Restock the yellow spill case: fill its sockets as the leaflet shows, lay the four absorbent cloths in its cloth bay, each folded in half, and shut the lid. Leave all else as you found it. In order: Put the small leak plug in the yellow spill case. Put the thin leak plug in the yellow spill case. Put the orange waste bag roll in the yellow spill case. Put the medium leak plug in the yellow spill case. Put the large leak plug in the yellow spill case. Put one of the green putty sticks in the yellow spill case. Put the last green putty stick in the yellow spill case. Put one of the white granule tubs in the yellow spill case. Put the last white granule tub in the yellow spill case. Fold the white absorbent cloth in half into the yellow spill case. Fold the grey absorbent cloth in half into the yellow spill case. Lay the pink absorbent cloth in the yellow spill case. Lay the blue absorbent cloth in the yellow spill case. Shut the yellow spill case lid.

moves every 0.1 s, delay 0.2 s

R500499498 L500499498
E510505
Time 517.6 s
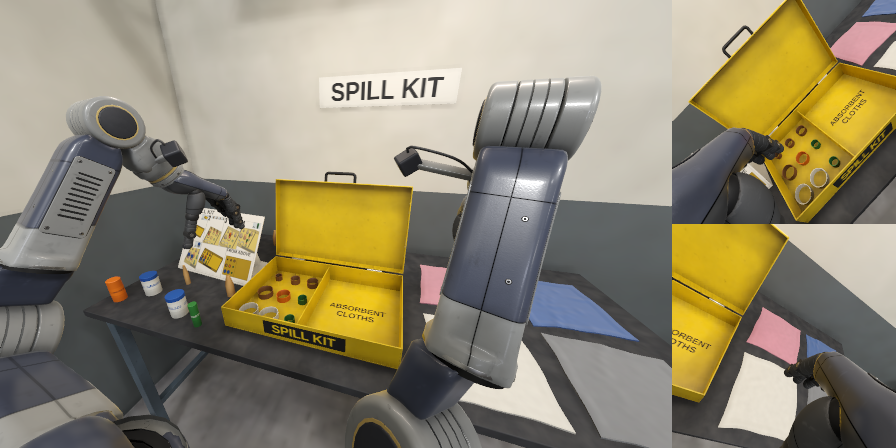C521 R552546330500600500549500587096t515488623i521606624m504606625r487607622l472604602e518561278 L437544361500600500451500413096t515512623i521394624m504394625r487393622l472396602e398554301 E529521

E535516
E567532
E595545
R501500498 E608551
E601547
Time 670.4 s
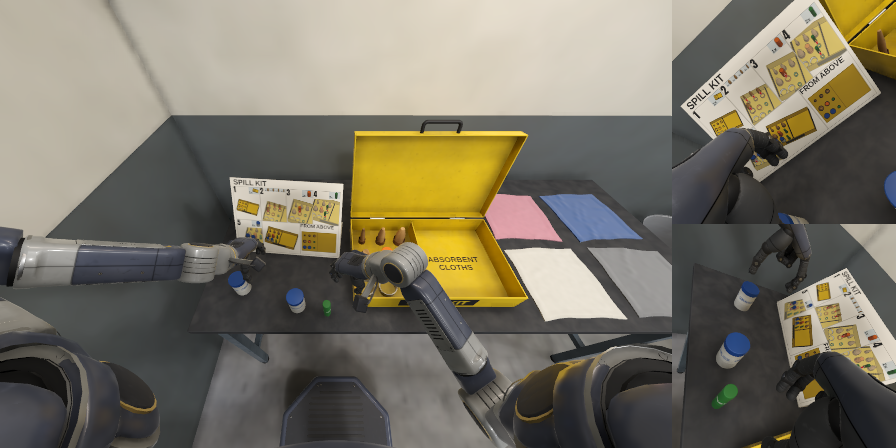C550 R505645320501600500420501560048t515515624i524579625m506578625r490540566l479539560e574628256 L436644337501600500489500401080t515501624i524406625m507406626r490460566l478461559e384541279 E500550

R479536490 L467518503500499500500e493513489
R486530492 L474529504
R492520495e493503489 L481536505
R497510497500499501500e499501497 L488531504
L494520503
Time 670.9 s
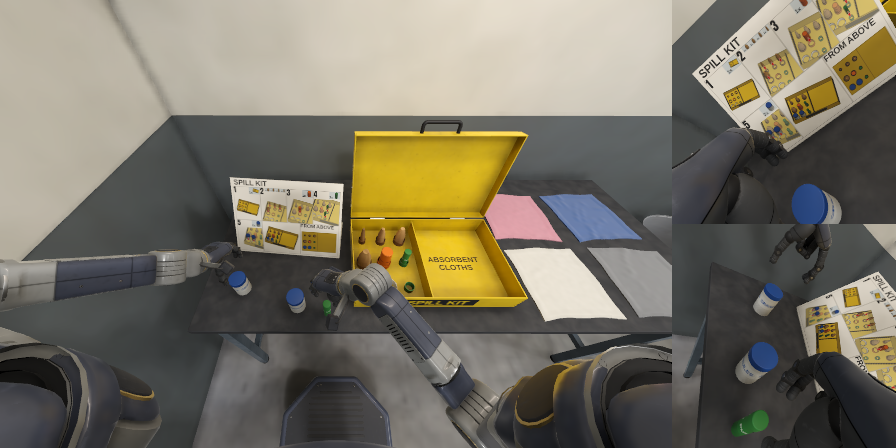C550 R494661317501600500418500558048t515515624i524579625m506578625r490540566l479539560e567631249 L419657339501600500491500400080t515501624i524406625m507406626r490460566l478461559e379550272 E500550

L498509500
hold
hold
hold
R501500499 L500499500
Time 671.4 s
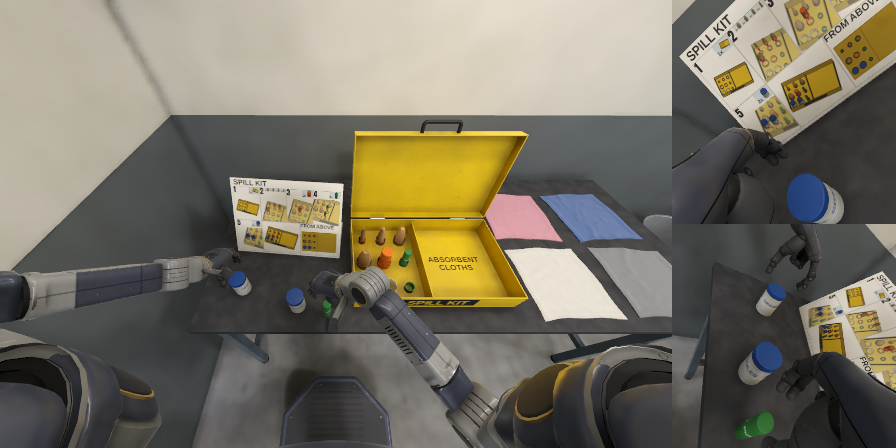C550 R494662317500600500418500557048t515515624i524579625m506578625r490540566l479539560e567631248 L417663340501600500491500400080t515501624i524406625m507406626r490460566l478461559e379556271 E500550

hold
hold
R502500499
hold
R502500499
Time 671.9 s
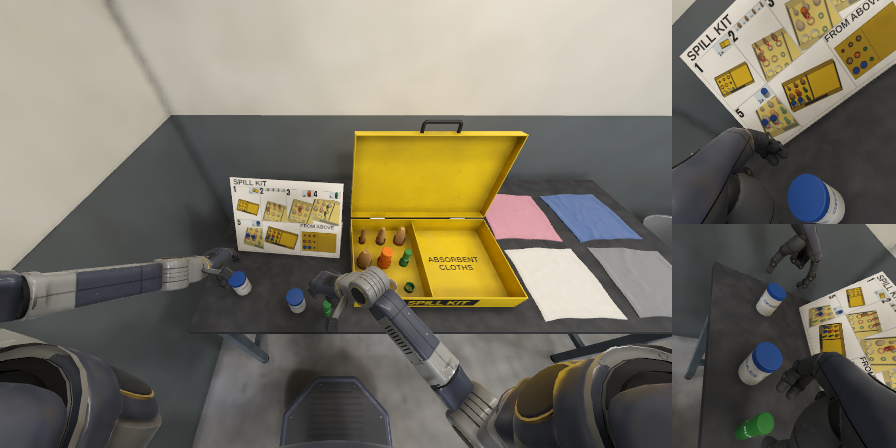C550 R494662317500600500418500557048t515515624i524579625m506578625r490540566l479539560e567631248 L417663340501600500491500400080t515501624i524406625m507406626r490460566l478461559e379556271 E500550

hold
hold
R501507499t500503500i500499500m500499500
R502514499t500507499i500496499m500497499r500500498l500500498
R502520500t500502500i500499500m500499500r500500499l500500499
R502524500t500506500i500496500m500496500r500500498l500500499
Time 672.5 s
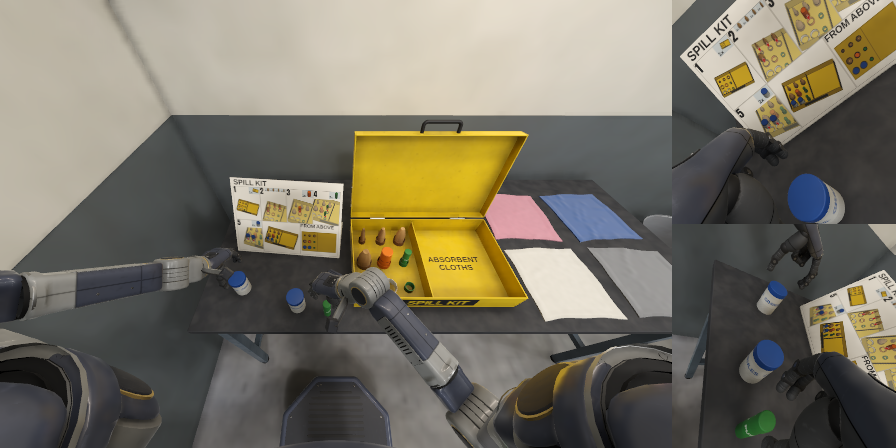C550 R494665317500600500418500557045t515518624i524578625m506577625r490540566l479539560e567631247 L417663340501600500491500400080t515501624i524406625m507406626r490460566l478461559e379556271 E500550

R503526500t500497501i500500501m500500501r500500501l500500501
R503525500
R502520500t500496500i500501500
R501513500
hold
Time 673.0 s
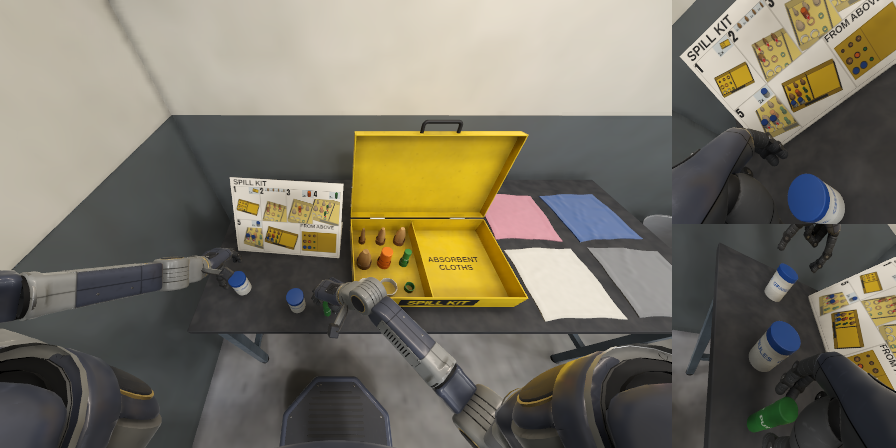C550 R495678318500600500418500557043t515518625i524576626m506576626r490540566l478539560e570630247 L417663340501600500491500400080t515501624i524406625m507406626r490460566l478461559e379556271 E500550

hold
R501499499
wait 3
R501499498
hold
hold
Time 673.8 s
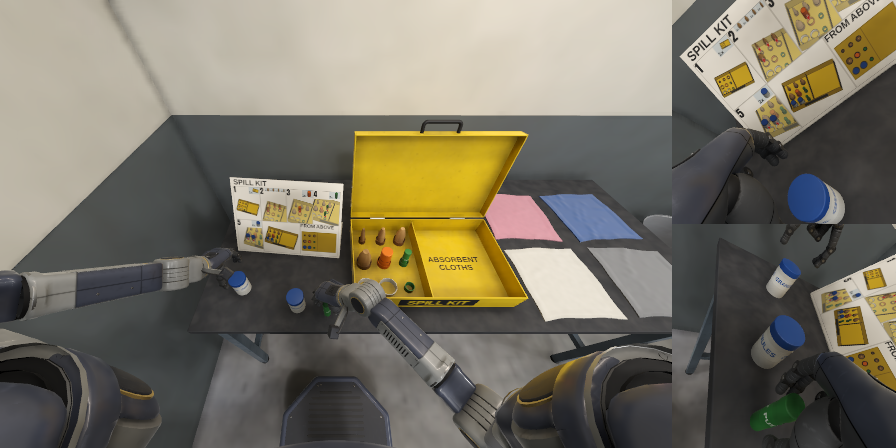C550 R495680318500600500418500557044t515517624i524576625m506576626r490540566l478539560e570630247 L417663340501600500491500400080t515501624i524406625m507406626r490460566l478461559e379556271 E500550

hold
Rt500509500i500492500m500491500
Rt500513500i500488500m500487500
Rt500512500i500488500m500487500
Rt500510500i500494500m500494500
Rt500503500i500494500m500496500
Rt500502499i499498499m500498499
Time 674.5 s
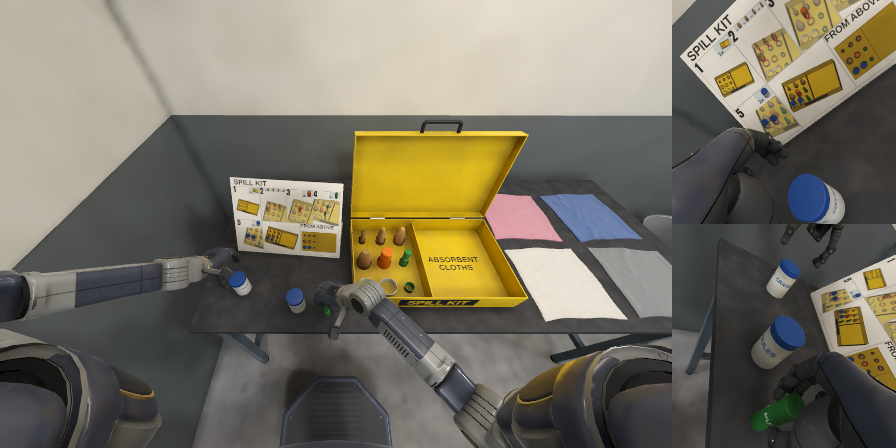C550 R495680318500600500418500557021t515528625i524565626m506564626r490540566l478539560e570630247 L417663340501600500491500400080t515501624i524406625m507406626r490460566l478461559e379556271 E500550

Rt501507497i499495498m500495497r500500498l501500498
Rt502514496i499494498m500493497r500500497
Rt502514496i499494498m500494497l501500497
Rt501514496i499493498m500494498r500500497l501500497
Rm500493498r500500497
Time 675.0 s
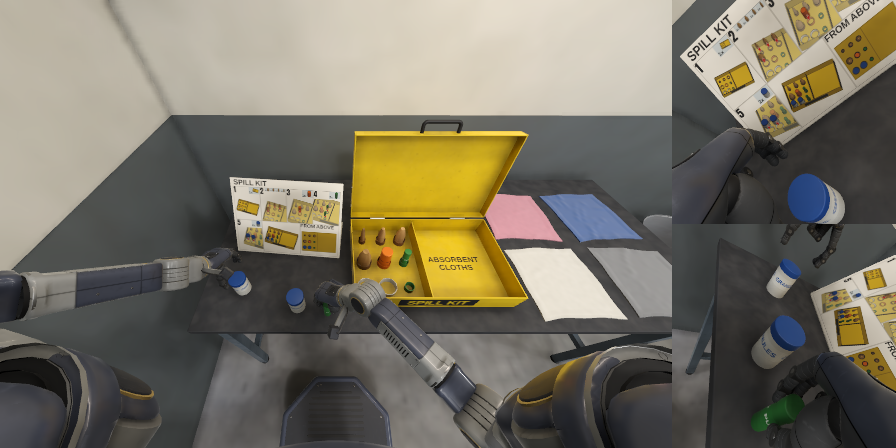C550 R495680318500600500418500557019t515529624i524564625m506562625r490540564l479539558e570630247 L417663340501600500491500400080t515501624i524406625m507406626r490460566l478461559e379556271 E500550

Rr500500497l500500498
Rr500500497l500500498
hold
Rr500501497l500501498
R501492499
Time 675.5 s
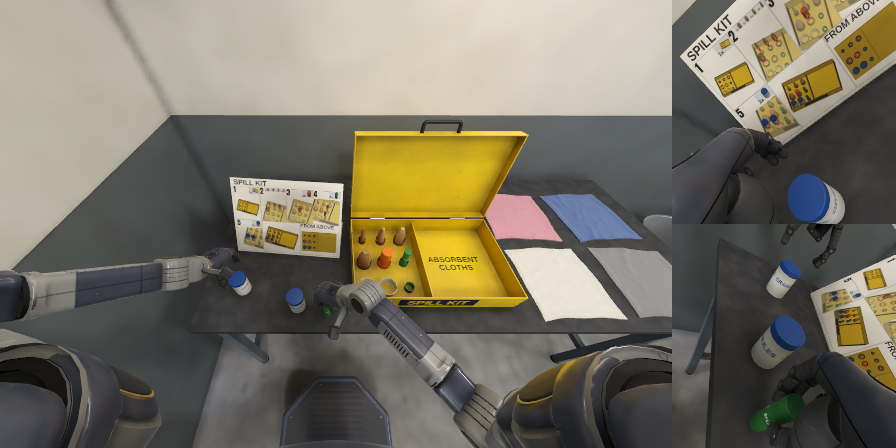C550 R495680318500600500418500557018t515530624i524564625m506562626r491540559l479539554e570630247 L417663340501600500491500400080t515501624i524406625m507406626r490460566l478461559e379556271 E500550

R500481499
R500469499r499501498l500501498e489502496
R501459499e486502498
R502455498e497500510
R502454498r500502499l500501499
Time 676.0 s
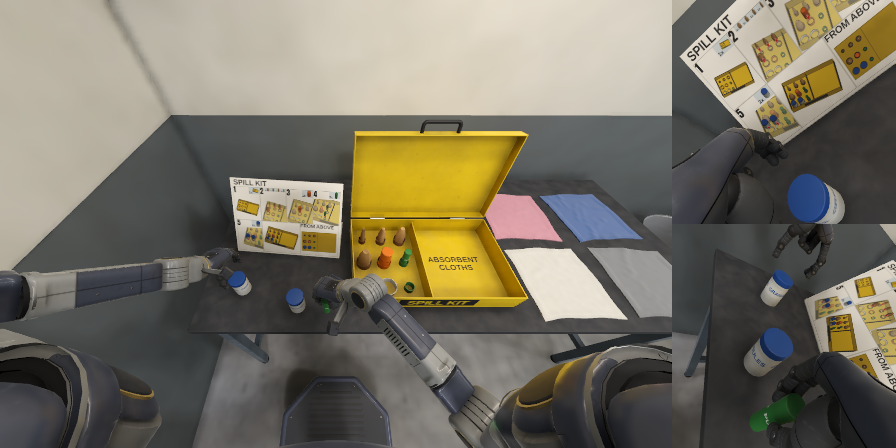C550 R494667318500600500418500557018t515530624i524564625m506562626r490541556l478541551e566631247 L417663340501600500491500400080t515501624i524406625m507406626r490460566l478461559e379556271 E500550

R507459501500502500500
R515467504500505500500
R525478506500508500500
R535488508500510500500
R541495510500512500500
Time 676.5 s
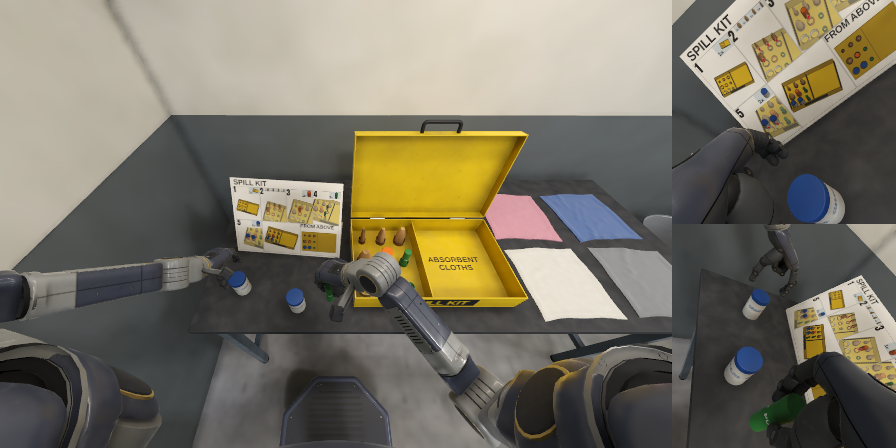C550 R501647320500600500422500563018t515530624i524564625m506562626r490543556l478542551e570629254 L417663340501600500491500400080t515501624i524406625m507406626r490460566l478461559e378556271 E500550

R544498511500513500500
R546500511500513499500e482503481
R546500512500514499500
R546500512500514500500
R546500512500514500500
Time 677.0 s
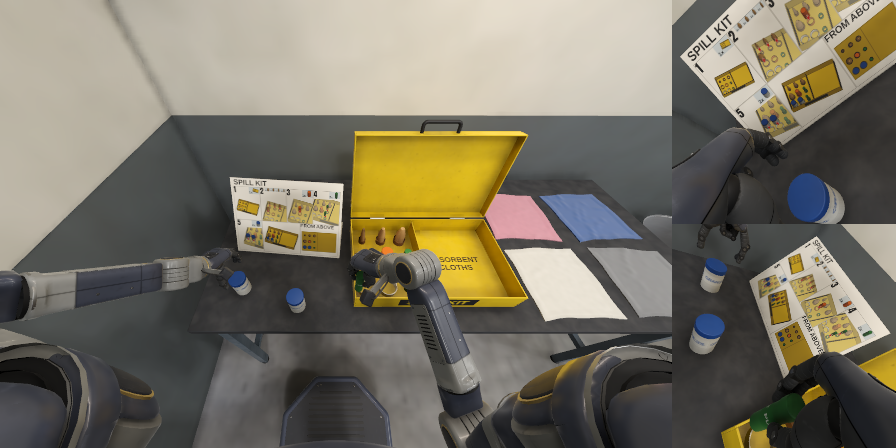C550 R524646327500600500440500580018t515530624i524564625m506562626r490543556l478542550e560631242 L417663340501600500491500400080t515501624i524406625m507406626r490460566l478461559e379556271 E500550

R546500511500514499500
R547500511500514499500
R546500512500513500500
R545500512500513500500e523497505
R541505510500513500500e516497502
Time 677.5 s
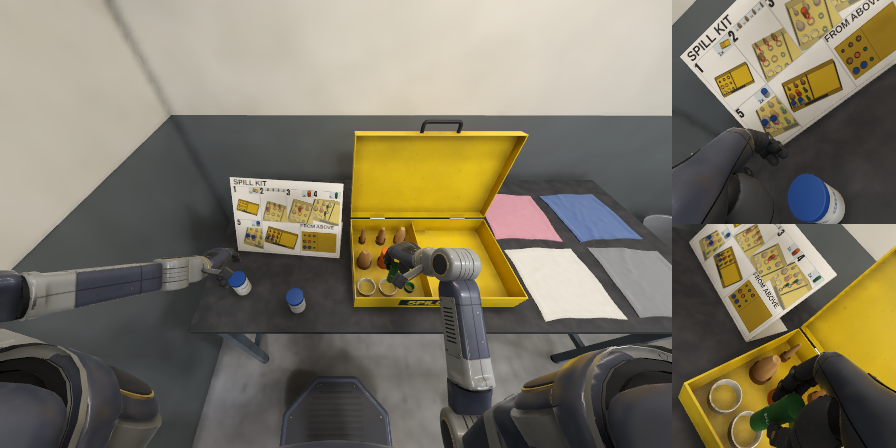C550 R550646334500600500463500593018t515530624i524564625m506562626r490543556l478542550e563631243 L416663340501600500491500400080t515501624i524406625m507406626r490460566l478461559e379556271 E500550

R535513508500511500500e504499499
R526523506501508499500e491502496
R517534503501505499500
R510534501500503500500
R506526500500502500500
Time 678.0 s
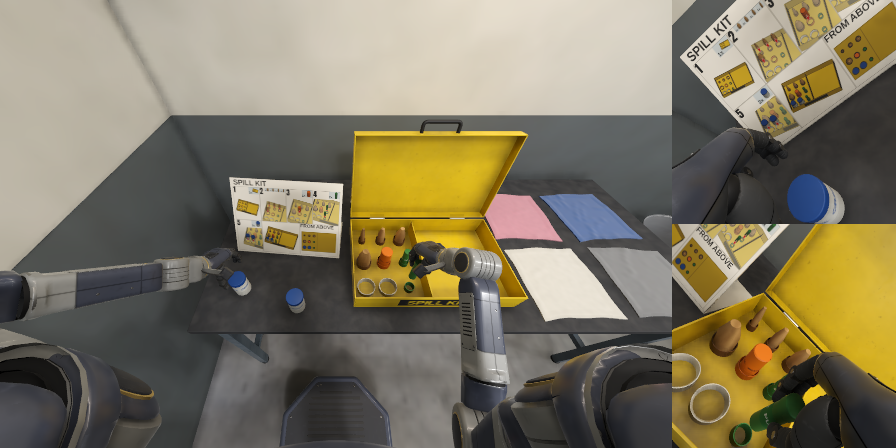C550 R566656338500600500481500598018t515530624i524564625m506562626r490543556l478542550e562631241 L416662340501600500491500400080t515501624i524406625m507406626r490460566l478461559e378556271 E500550

R504515500
R501506499
hold
hold
hold
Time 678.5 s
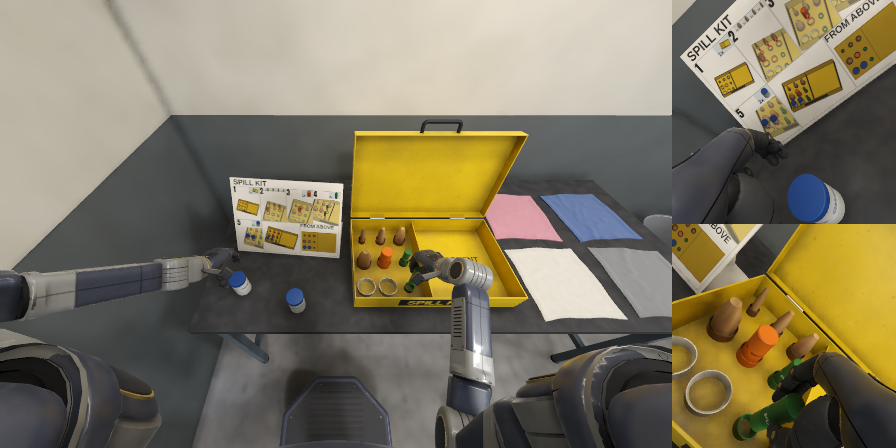C550 R568664338500600500483500598018t515530624i524564625m506562626r490543556l478542550e557632241 L416662340501600500491500400080t515501624i524406625m507406626r490460566l478461559e378556271 E500550

hold
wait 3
R500501499
R500503499t502513496m499492496
R501504498501500500500
R501505498
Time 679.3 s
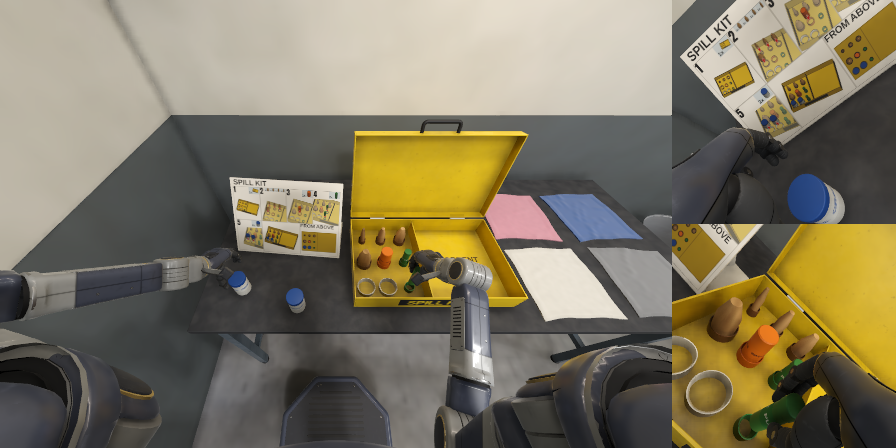C550 R568665339500600500483500598018t515530624i524564625m506562626r490543556l478542550e557632241 L416663340501600500491500400080t515501624i524406625m507406626r490460566l478461559e378556271 E500550

R501505499
R501505499m500494497
R501506498501500500500
R502506498
R502505498
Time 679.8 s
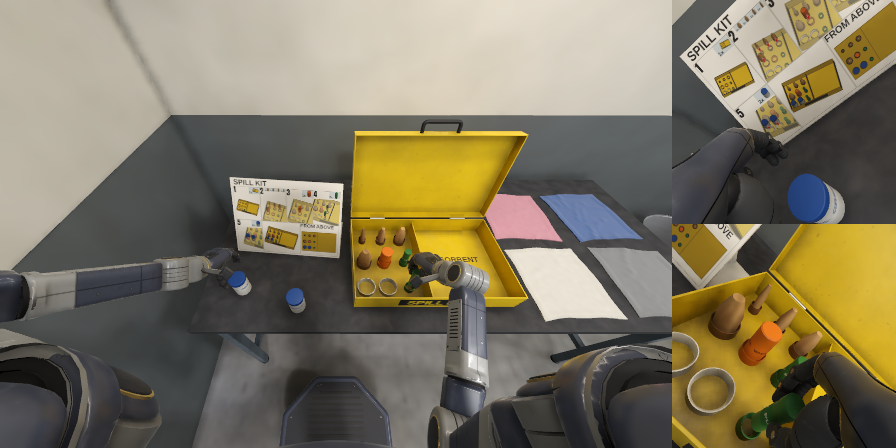C550 R568668338500600501483499598018t516530624i524564625m506561625r490543556l478542550e553632240 L416663340501600500491500400080t515501624i524406625m507406626r490460566l478461559e378556271 E500550

R501505499
R500505499
R500505499
R501505499
R501505498
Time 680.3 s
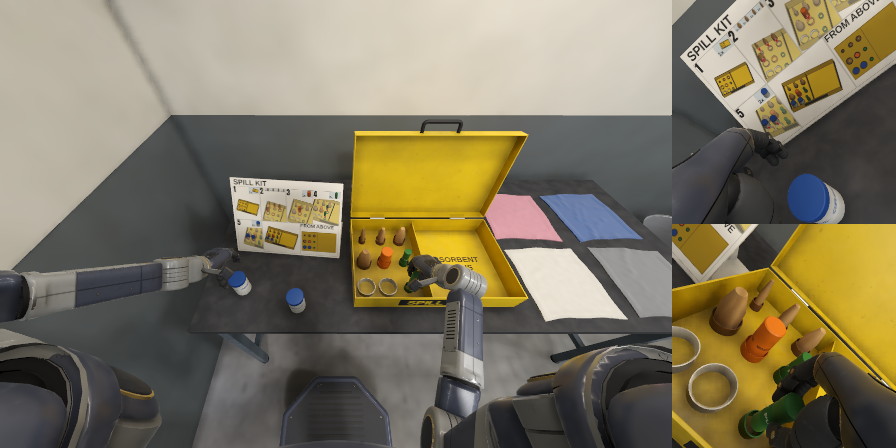C550 R568671338500600502483499598018t516530624i524564625m506561625r490543556l478542550e551632240 L416663340501600500491500400080t515501624i524406625m507406626r490460566l478461559e378556271 E500550

R501505498
R501505499
R500505499
R500505499
R501505499
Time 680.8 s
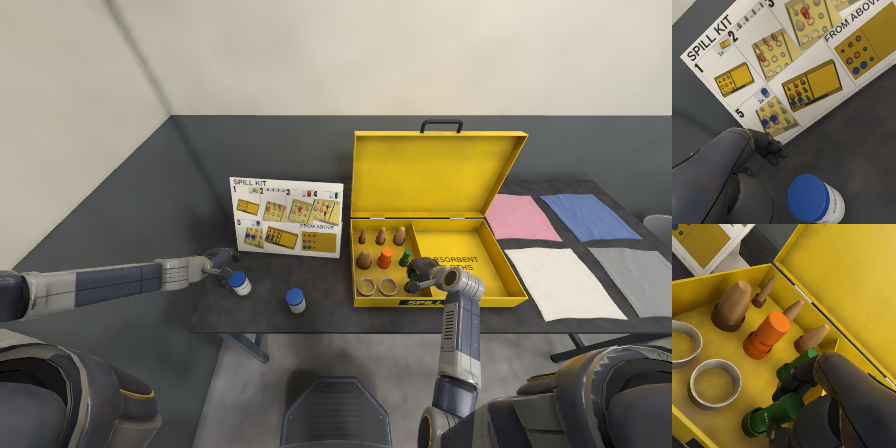C550 R568674338500600502483499598018t516530624i524564625m506561625r490543556l478542550e550631240 L416663340501600500491500400080t515501624i524406625m507406626r490460566l478461559e378556271 E500550

R501505499
R501505499t500513496m500494498
R500505499
R500505499
R500505499
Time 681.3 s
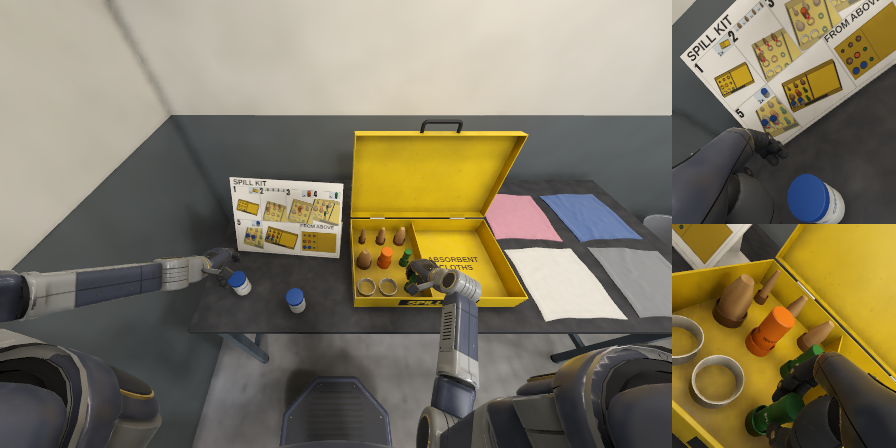C550 R568677338500600502483499598018t515530624i524563625m506562625r490543556l478542550e549631240 L416663340501600500491500400080t515501624i524406625m507406626r490460566l478461559e378556271 E500550

R501504498
R501499499
hold
R501500499
hold
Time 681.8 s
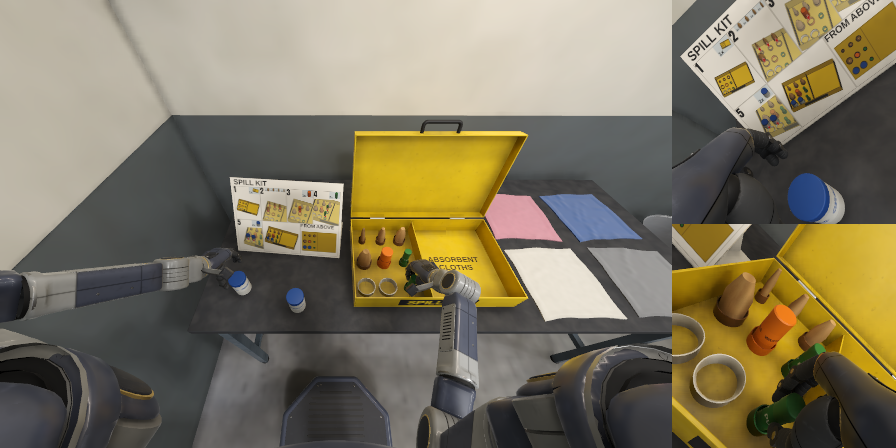C550 R568678339500600502483499598018t514530624i524563625m506562625r490543556l478542550e550631240 L417663340501600500491500400080t515501624i524406625m507406626r490460566l478461559e379556271 E500550

hold
hold
Rt501511498i499494499m500495498
Rt500504499i500498499m500498499
Rt500499500i500501500m500501500
Rt500498500i500502500m500502500
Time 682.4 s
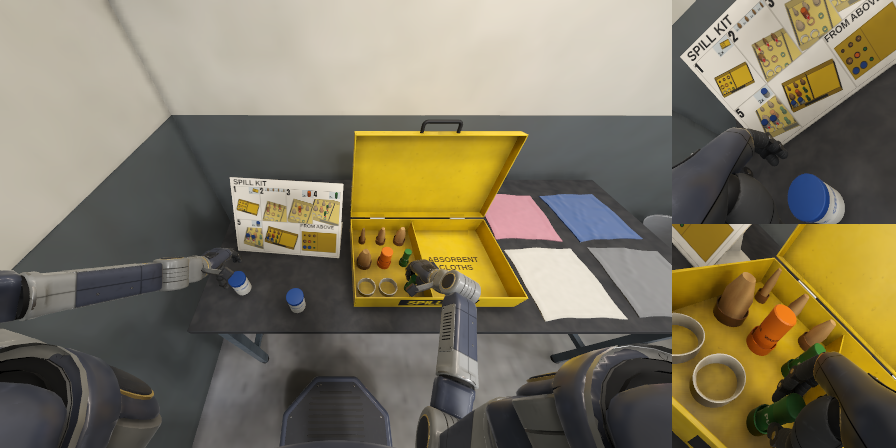C550 R568678338500600502483498598018t514529624i524563625m506562625r490543556l478542550e549631240 L416663340501600500491500400080t515501624i524406625m507406626r490460566l478461559e379556271 E500550

Rt500497500i500503500m500503500
Rt500496500i500504500m500504500
Rt500492500i500508500m500511500r500499502l500499501
Rt501494500i500507500m500509500r500498506l501498505
Rr500498505l500498504
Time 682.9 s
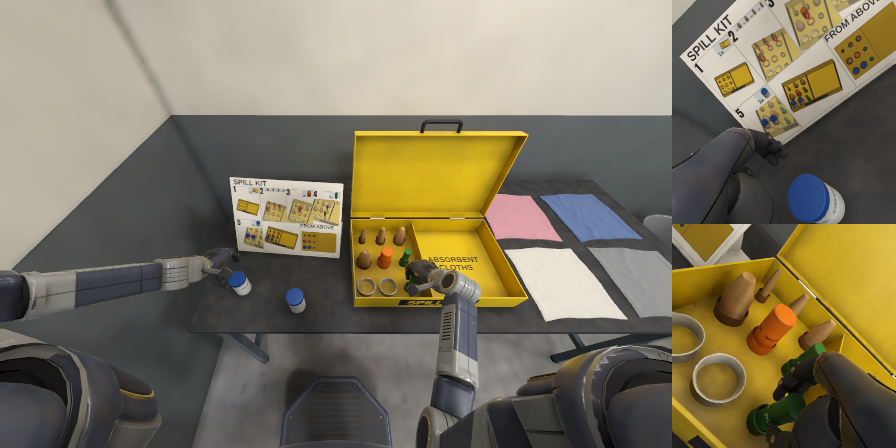C550 R568678338500600501483499598029t514524624i524569625m506568625r490543556l478542551e549631240 L416663340501600500491500400080t515501624i524406625m507406626r490460566l478461559e378556271 E500550

Rt501498500i500502500l501498506
Rr500498504
Rl501500504
Rl500500502
Rr500500502l500500502
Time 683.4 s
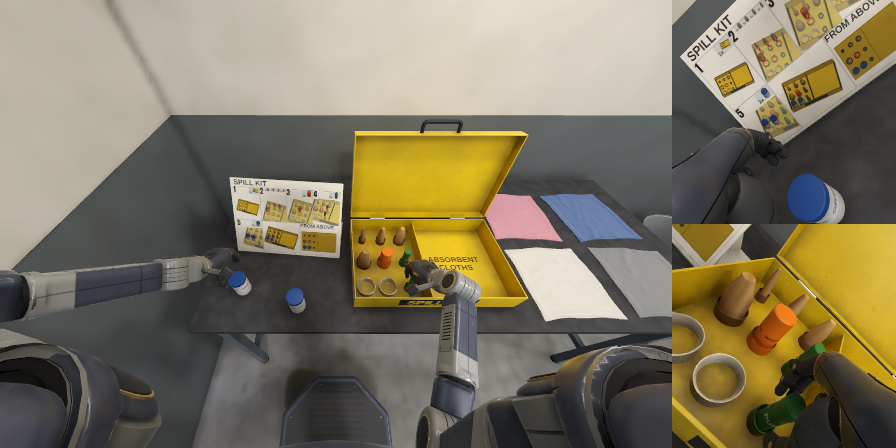C550 R568678338500600502483499598039t515520624i524574625m506574625r490539563l479539558e549631240 L416663340501600500491500400080t515501624i524406625m507406626r490460566l478461559e378556271 E500550

hold
R500499499r500501501
R500490499r500501501
R500478499
R501466498
R501459498
R498459498
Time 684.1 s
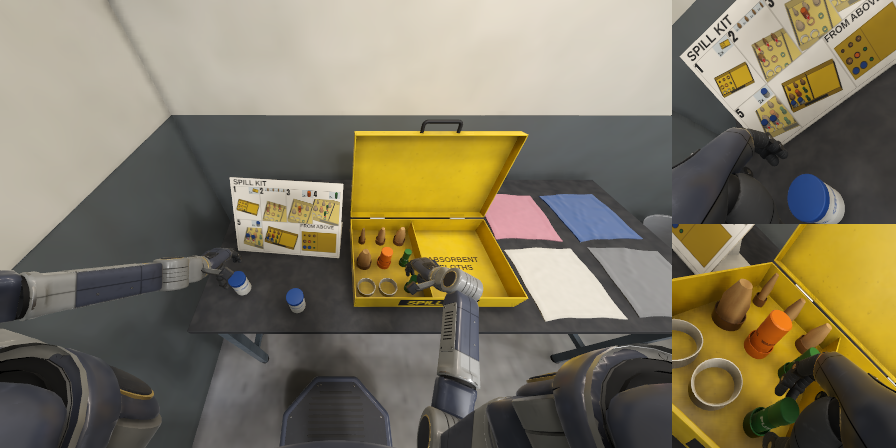C550 R568671338500600502483498598039t515519624i524574625m506574625r490540566l479539560e552632240 L416663340501600500491500400080t515501624i524406625m507406626r490460566l478461559e378556271 E500550

R492463498500498501500t500496500i500504500m500504500
R484472496500496501500t500488500i500513500m500512500
R475480495500495500500t500480500i500520500m500520500
R466487493499493500500
R459493492499491500500t500490500
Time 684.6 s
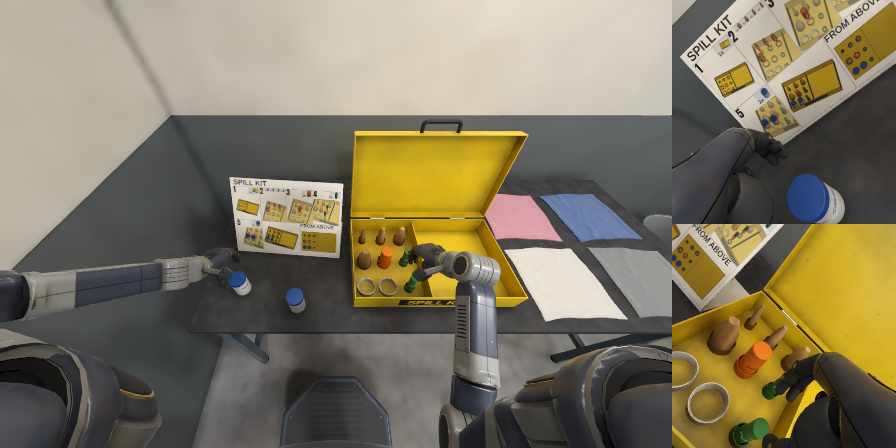C550 R563652337500600502479498598054t515513624i524581625m506581625r490540566l479539560e559631241 L416662340501600500491500400080t515501624i524406625m507406626r490460566l478461559e378556271 E500550

R457496492499491500500
R457497492499492500500
R457498493500492501500
R457500493500492501500e509499503
R458501492500492500500e517499508
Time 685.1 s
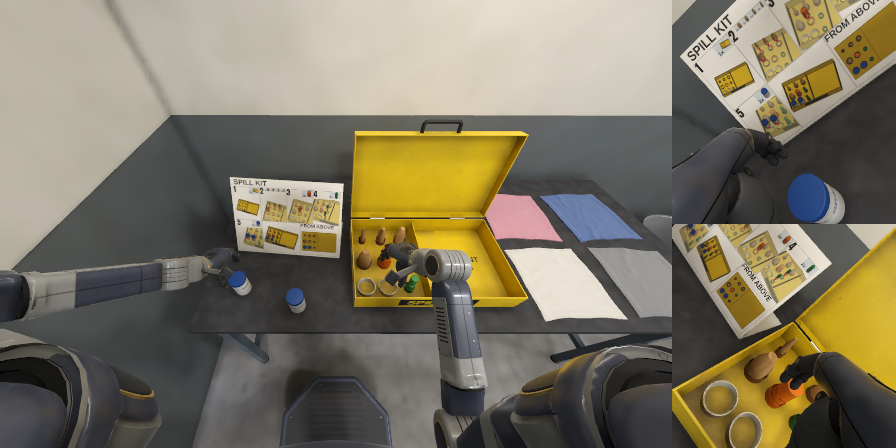C550 R540649334500600500464500593080t515499624i524594625m506595625r490540566l479539560e558632241 L417663340501600500491500400080t515501624i524406625m507406626r490460566l478461559e379556271 E500550

R458501492500493500500
R457500493500493501500
R458500494501492501500
R458500493501492500500
R457500493500493500500
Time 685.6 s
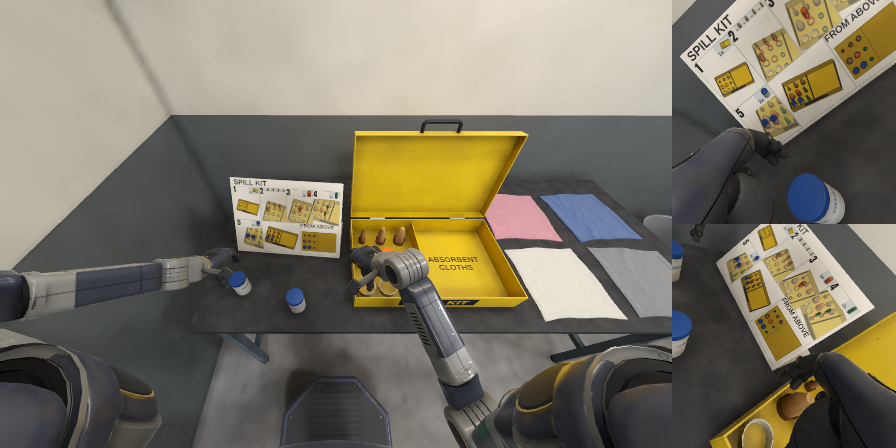C550 R515649331500600500451500587080t515499624i524594625m506595625r490540566l479539560e569630251 L416662340501600500491500400080t515501624i524406625m507406626r490460566l478461559e379556271 E500550

R456500493500493501500
R457500493500492501500
R457500492500492501500e494489537
R457500492500493501500e489488535
R460503493500493501500e485490529
